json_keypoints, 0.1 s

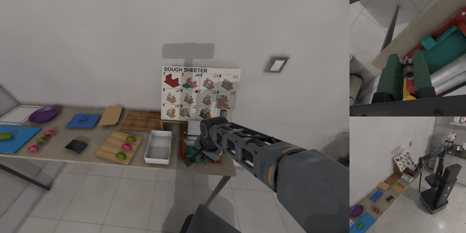R 295 252 177, 0 0 -100, 12 99 0, 16. Base. Head 33 44. Camera 8 212 669, 60 39 -69, 55 -84 0
{"arm": {"points": [295.2, 251.7, 297.0, 293.0, 233.7, 177.0, 297.2, 269.7, 176.9]}, "base": [0.0, 0.0, 0.000], "head": [0.580, 0.766]}

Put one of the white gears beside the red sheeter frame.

{"arm": {"points": [295.8, 250.9, 296.9, 294.5, 241.0, 176.9, 296.8, 260.9, 176.9]}, "base": [8.6, 0.3, 0.070]}
